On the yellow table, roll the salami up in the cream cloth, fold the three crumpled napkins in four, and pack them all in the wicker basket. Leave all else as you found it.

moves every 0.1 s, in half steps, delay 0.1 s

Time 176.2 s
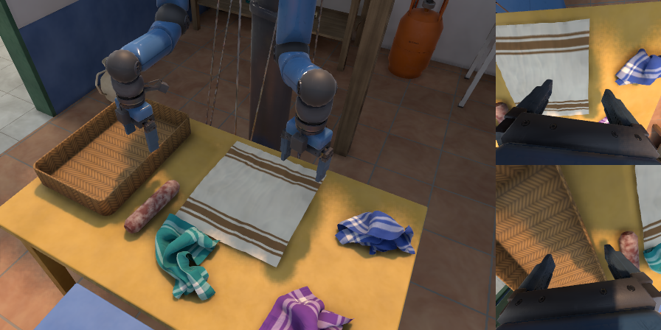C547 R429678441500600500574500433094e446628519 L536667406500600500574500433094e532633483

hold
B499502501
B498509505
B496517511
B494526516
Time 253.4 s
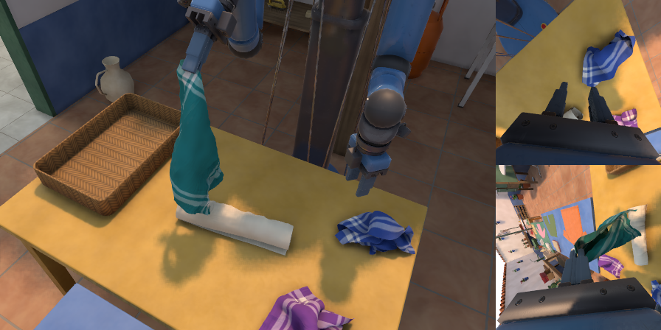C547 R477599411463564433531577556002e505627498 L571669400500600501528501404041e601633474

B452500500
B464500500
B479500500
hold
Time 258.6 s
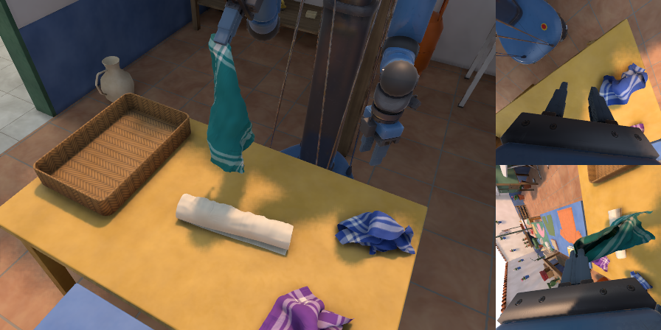C547 R487598429463564433531577556002e513627513 L580669418500600500528500404041e609633489

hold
L488496497503510511503
L476490496506518522500
L469488494508520525500
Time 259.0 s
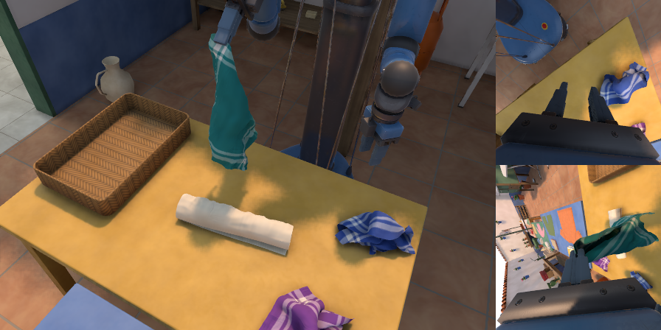C547 R487598429463564433531577556002e513627513 L579668417494600502523503403041e609633487

L465486491506522524504
L461484490506522524500
L457482491508520525500
L455480490507520527500
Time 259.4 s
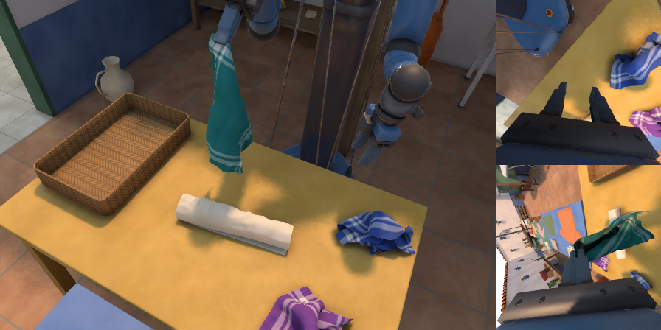C547 R487598429463564433531577556002e513627513 L571665415476597510506511401045e607632481

L457482491507522527500
L456482493508522525503
L455482492508520525500
L452484494505518528500
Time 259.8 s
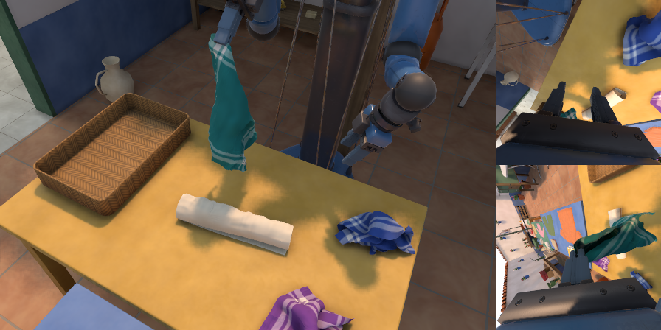C547 R487598429463564433531577556002e513627513 L560661414460589521486517402048e605631474

L451484497503516530500
L446484500503514530500
L442484501502512532500
L439484503500512531503
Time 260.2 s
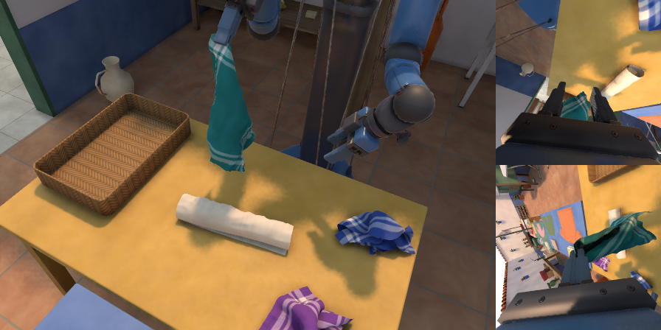C547 R487598429463564433531577556002e513627513 L549658413444578529471514405048e604629470

L439484503500512531500
L443486504502514532500
L447486505502514532504
L456486503502512532500
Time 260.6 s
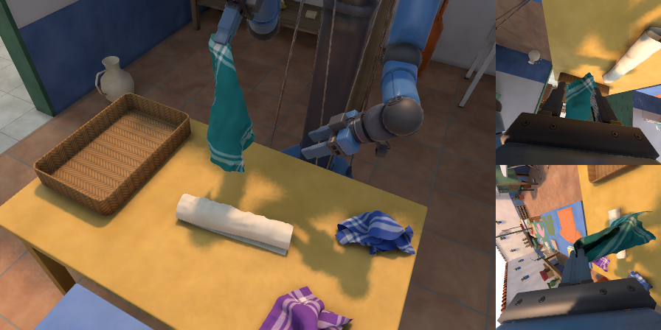C547 R487598429463564433531577556002e513627513 L536654413431562536459507409052e602628467

L468488504501510527500
L483492502500506516500
L496496501500502506500
hold
